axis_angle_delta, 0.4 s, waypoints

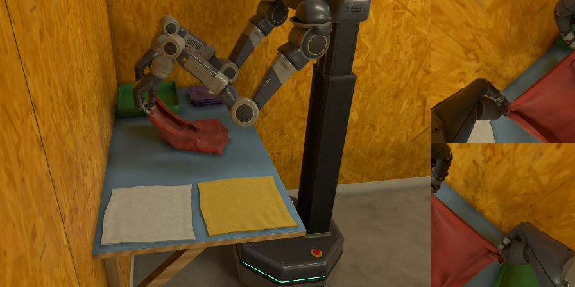R 596 -80 991, -9 -1 -100, 99 11 -9, 0, tips 10 46 123, 18 55 126, 2 56 126, -12 48 122, -28 50 109. L 597 137 991, -9 1 -100, -99 11 9, 0, tips 14 -40 126, 21 -53 126, 5 -53 125, -13 -47 122, -27 -49 109. Base. Camera 552 1389 1564, -13 -86 -50, -99 15 -1

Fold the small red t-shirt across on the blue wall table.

right position: 5.9 -0.3 -4.4; rotation: -0.15 0.97 -0.19 2.1; thumb: 0.8 2.8 -1.5; index: 0.2 -2.0 -0.9; middle: 0.2 -1.0 -0.5; ring: 0.0 -0.1 0.0; little: 0.0 0.0 0.0
left position: 5.9 -0.2 -4.4; rotation: 0.07 0.98 0.19 2.1; thumb: 0.5 -3.7 -1.9; index: -0.1 2.1 -0.9; middle: 0.0 0.9 -0.5; ring: 0.0 -0.1 0.0; little: 0.0 0.0 0.0
base: 0.0 0.0 0.0
